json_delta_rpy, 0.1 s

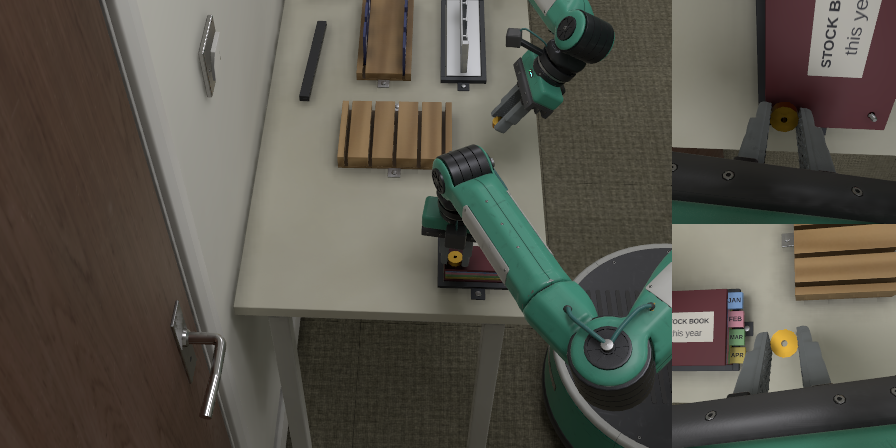R 455 -41 142, 57 7 -82, 13 -99 0, 23. L 533 193 54, 1 0 -100, -99 15 -1, 23. Base. Camera 606 1165 1345, 8 -62 -78, -100 -6 -5

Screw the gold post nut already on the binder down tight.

{"right": {"grip": 0.13}, "left": {"position": {"x": 0.2, "y": 0.0, "z": -0.6}, "rotation": {"roll": 0.0, "pitch": 0.0, "yaw": -11.8}, "grip": 0.13}}
